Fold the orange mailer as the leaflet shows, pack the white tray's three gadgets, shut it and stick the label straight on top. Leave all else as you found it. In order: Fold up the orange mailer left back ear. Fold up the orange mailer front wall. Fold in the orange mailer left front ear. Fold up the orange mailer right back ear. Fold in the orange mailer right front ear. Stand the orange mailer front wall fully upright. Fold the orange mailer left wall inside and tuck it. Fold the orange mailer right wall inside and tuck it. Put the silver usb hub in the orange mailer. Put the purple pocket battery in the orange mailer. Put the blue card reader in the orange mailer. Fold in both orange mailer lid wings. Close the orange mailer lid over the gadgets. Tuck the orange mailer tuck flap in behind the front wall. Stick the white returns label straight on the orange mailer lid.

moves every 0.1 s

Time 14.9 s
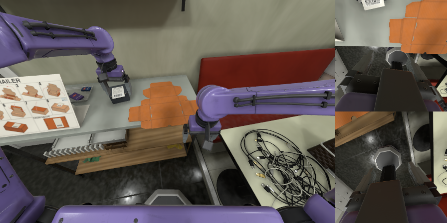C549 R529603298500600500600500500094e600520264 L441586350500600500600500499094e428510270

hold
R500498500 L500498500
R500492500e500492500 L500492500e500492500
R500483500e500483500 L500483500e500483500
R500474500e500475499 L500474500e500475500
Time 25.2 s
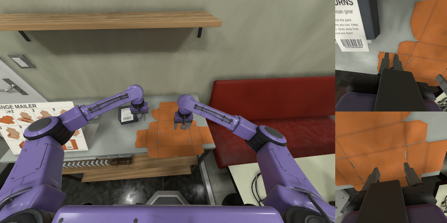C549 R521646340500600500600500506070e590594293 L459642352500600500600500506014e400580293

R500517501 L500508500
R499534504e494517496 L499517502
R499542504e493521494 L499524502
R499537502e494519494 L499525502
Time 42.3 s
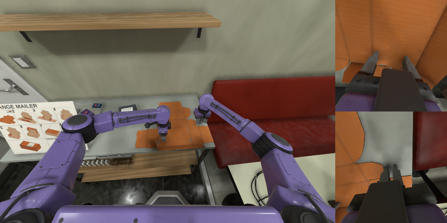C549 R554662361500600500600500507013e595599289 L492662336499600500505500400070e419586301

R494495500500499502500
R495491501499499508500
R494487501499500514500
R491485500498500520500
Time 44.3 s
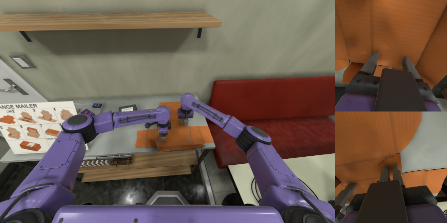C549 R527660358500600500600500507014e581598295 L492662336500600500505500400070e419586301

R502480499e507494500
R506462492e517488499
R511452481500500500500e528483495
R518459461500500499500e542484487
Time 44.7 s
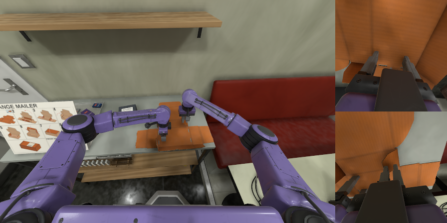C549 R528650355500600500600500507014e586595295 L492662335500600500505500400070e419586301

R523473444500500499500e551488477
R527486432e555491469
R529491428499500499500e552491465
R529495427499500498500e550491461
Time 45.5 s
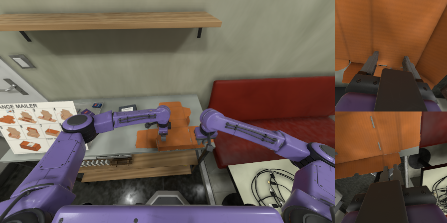C549 R545643311502600503600497507014e619589271 L492662336500600500505500400070e419586301

R510509475
hold
hold
hold
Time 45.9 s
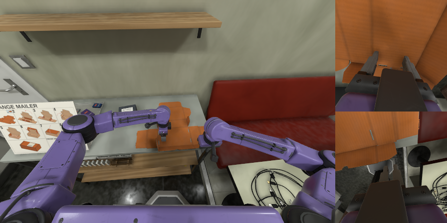C549 R548645304503600502600497507014e622588266 L492662335500600500505500400070e419586301

hold
R502516501500499500500
R503530501
R504538501500499499500
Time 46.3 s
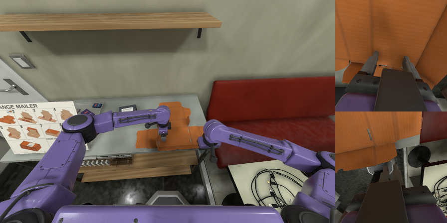C549 R548651304503600502600497508014e622590266 L492662335500600500505500400070e419586301

R504533503
R510522509503499499500e501508493
R516511516506499499500e504503490
R518504524509500500500
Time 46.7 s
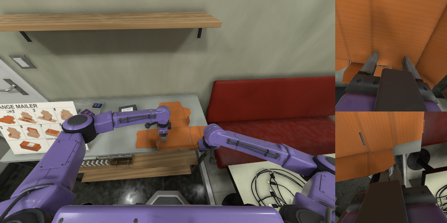C549 R552658307504600505599496509015e622592264 L492662336500600500505500400070e419586301

R516502530510500502500
R510504534509500506500
R505506537506498509500
R496505537502488509500
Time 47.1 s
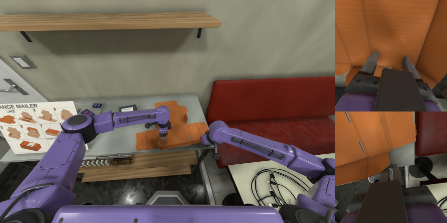C549 R555657317496599515599502511014e624591261 L492662336500600500505500400070e419586301

R490506537499476507500e491510512
R499502502500500500500 L500501502500500500500
hold
hold
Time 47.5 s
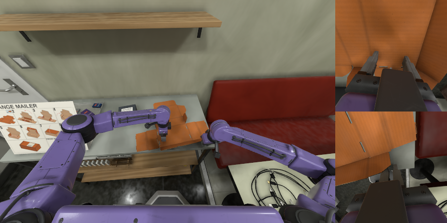C549 R555657317495599515599503511014e624590260 L492661335500600500505500400070e419586300

hold
R500500500
R500500500500500499500 L500502501
R501501500504498495500 L500505501
R503501500508495489500 L500508501
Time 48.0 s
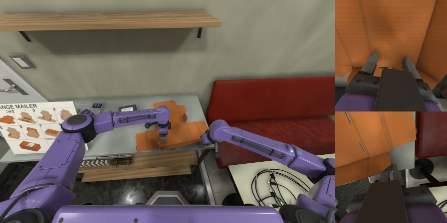C549 R555658318497599516599501512014e624590261 L492662335500600500505500400070e419586300

R504502500511493485500
R505502502513492483500
R504502505514494489500
R502502508515496496500
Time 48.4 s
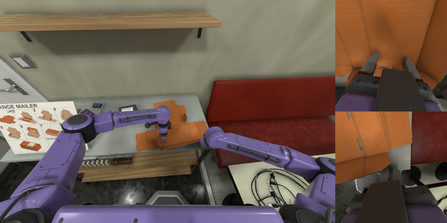C549 R556658318512594531597482519014e623592262 L492662336500600500505500400070e419586301

R501503511515498502500
R500503511514498504500
R500502515512498509500
R499502517509496515500
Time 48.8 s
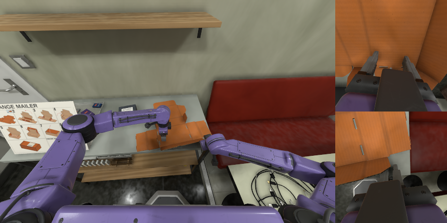C549 R556659321507588546597483518014e625592259 L492662336500600500505500400070e419586301

R498501519503495519500
R497499520498494520500
R495496521492492518500
R493495521489489515500
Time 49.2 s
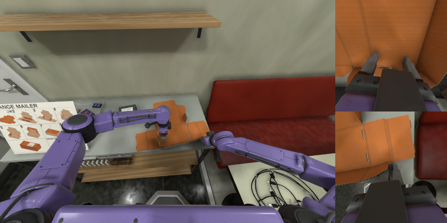C549 R555659327485588546597503524014e628587254 L492662336500600500505500400070e419586301

R492495519488486509500e496501511
R492496516490485505500
R492496514491484502500
R492497512492484500500
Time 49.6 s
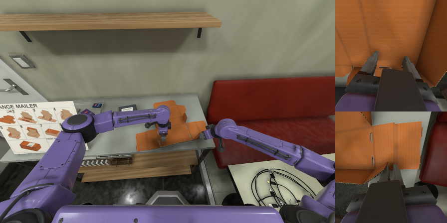C549 R553657332472591531591515539014e626588258 L492662336500600500505500400070e419586301

R491498511492484498500
R491499510492483496500
R490499510492483495500
R490499509492484495500
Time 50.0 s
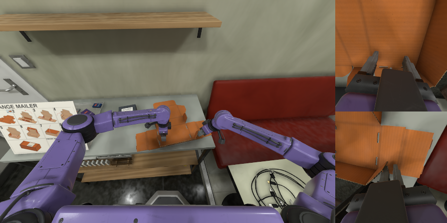C549 R550656335470594516582516555014e622589266 L492662336500600500505500400070e419586301

R492499507494488496500
hold
hold
hold
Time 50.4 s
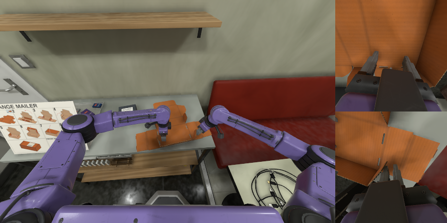C549 R548656337473596508576517563014e618590271 L492662336500600500505500400070e419586301

hold
hold
hold
R501502502
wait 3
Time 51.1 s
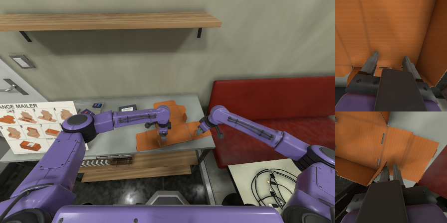C549 R548656337473596508576516562014e618590271 L492662336500600500505500400070e419586301

R490504506497486496500e485508516 L500509500
R480506510494471492500e469511533
R470508509493460492500e460512540
R468508504495457494500e461509536
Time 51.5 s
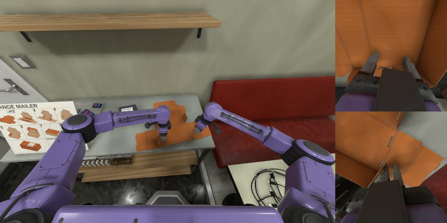C549 R543657339478597497559516579014e611593279 L492662336500600500505500400070e419586301

R468507496496457498500e467508526
R469506489497459500500e471508520
R470504482498461501500e478508513
R472504477499464502500
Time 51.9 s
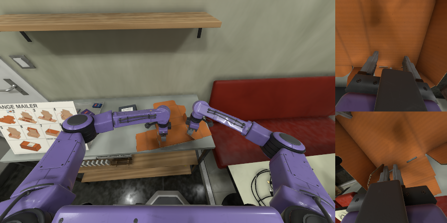C549 R532659336485597484515519597014e600595287 L492662336500600500505500400070e419586301

R476502475500468501500
R481501476501473501500
R488500484501482501500
R494498493
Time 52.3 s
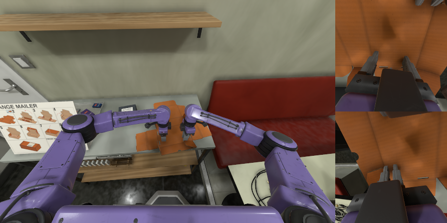C549 R525660328490598481481517597013e598596288 L492662335500600500504500400070e419586301

R499487508e496496504
R502474522e494490508 L499509501
R505462533e492484511
R509459536499502499500 L500509501500497500500
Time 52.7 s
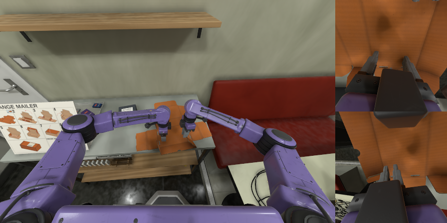C549 R526653333490597480479517596014e596594291 L492662336500600500504500400070e419586301

R513468529497508497500 L501506500500486500500
R515480519495514494500 L503502499500473500500e502498501
R517490510493519492500 L505499498500463500500
R518492507492522491500 L507496497500458500500e504494502
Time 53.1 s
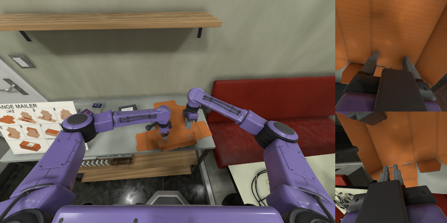C549 R530644340492597477492523597014e594587293 L493661335500600500527500404070e420585301

R521491507490529488500 L512495497500451500500e510491504
R522490507488536485500 L519495496500443500500e516490505
R518492506486541483500 L525498494500437500500e523490506
R513496505485542483500 L529500492500434500500e527489506
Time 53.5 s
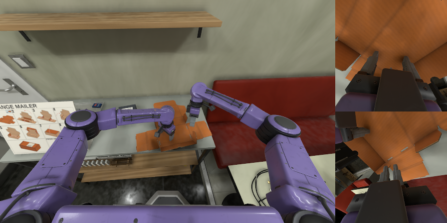C549 R537641342496594466534533588014e592581296 L498660333500600500579500439070e424582302

R509499504485543483500 L532501488500435500500e529491505
R507500504485543482500 L532501484500438500500e528490504
R505502504485543482500 L528501477500451499500e523491503
R504504504485543482500 L521501473500466499500e516493502
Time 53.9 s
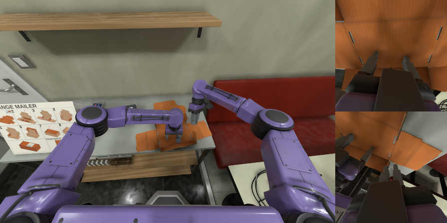C549 R540641343494587452578535552014e585577299 L509660328500600500600500506070e434578303

R503505505485543483500 L513501470500485499500e508496501
R503506505486541484500 L507501468500499500500e500496500
R502505504490529488500 L504500468500508500500e498498500
L502501468500511500500
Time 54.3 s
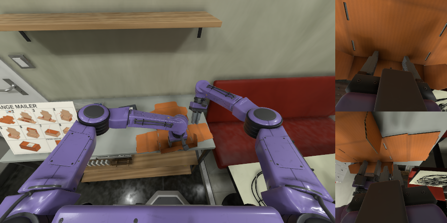C549 R541643345484580443597523505014e579578300 L513661318500600500599500516070e435576304

L502500470500511500500
L501500472499510500500
L501500478499508500500
L500500484499506500500
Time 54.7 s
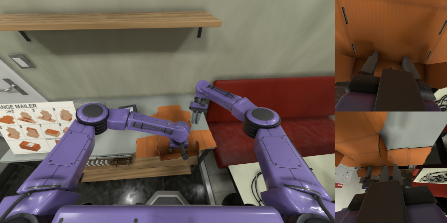C549 R541643345483580442598521501014e579578301 L513661309500600500600500505070e435575304

Le499502500
L500500496500502500500
hold
hold
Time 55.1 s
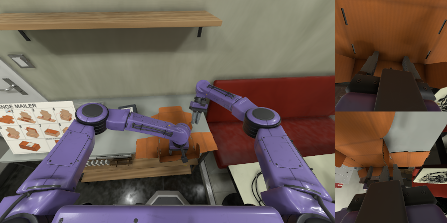C549 R541642345483580442598521501014e579577301 L513660306500600500600500501070e434575304

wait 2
R500500499
R500499498 L500500499
R500498498 L500500498
hold
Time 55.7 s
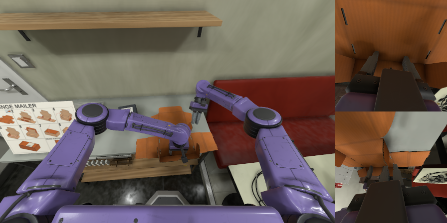C549 R541642344484580442598521501014e580577300 L513660306500600500600500501070e435575304

hold
hold
R494510502500496500518 L500487501501499499460
R489520504500492500500 L502473499503498496460
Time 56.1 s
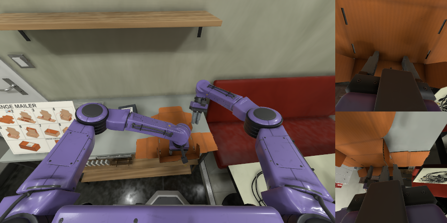C549 R541642345484580442598521502023e579577301 L513659306501600500600499501052e434575304

R487526504500491500500 L505460489509495486460e474480498
R490526503 L508457475515492476470e463484496
R493523502501497500500e478516501 L510467464520490469500e459497494
R496520501 L512479461522489465500
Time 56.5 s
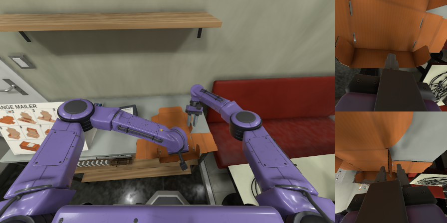C549 R537652346488580441597521510032e568584301 L516648300522596516597477507000e424570302

R498518501501499500500 L513494460521488464500e470547491
R499513501 L513499463520489464500e473576483
R500509501 L509500474514492474500e480568483
R499504500 L504499486508495485500
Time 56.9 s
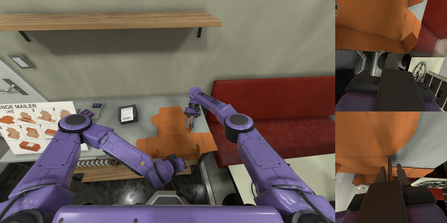C549 R536657346489580441597521511032e564587301 L519645288552575541579440509000e415588298

hold
L501501498
hold
hold
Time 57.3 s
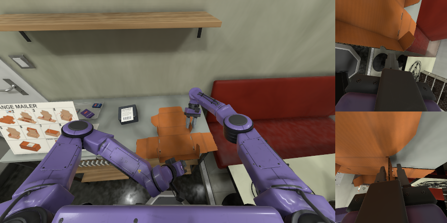C549 R536657346489580441597521511032e564587301 L519645287555571544576436509000e414592297

hold
hold
hold
R500500501
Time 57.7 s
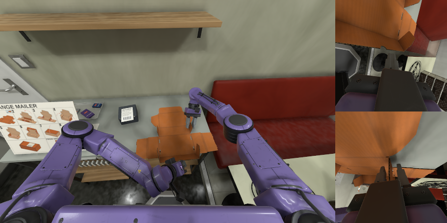C549 R536657346489580441597521511032e564587301 L520645286555571544576436509000e414592297

hold
R499500500
hold
hold
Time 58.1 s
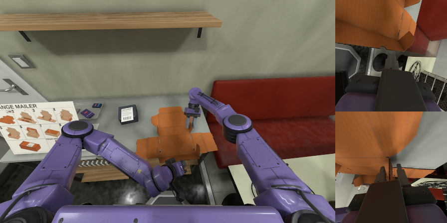C549 R536657346489580441597521511032e564588301 L520645286555571544576436509000e414592297

hold
R500500500500500500468 L511514498e508522495
L521528497e514542488
L525536497e515553481
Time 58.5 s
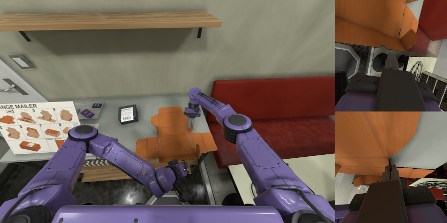C549 R536657346489580441597521511006e564588301 L524651286555571544576436509000e417598296

L521532502e509546479
L512517512e500524487
L503500522
L498489527
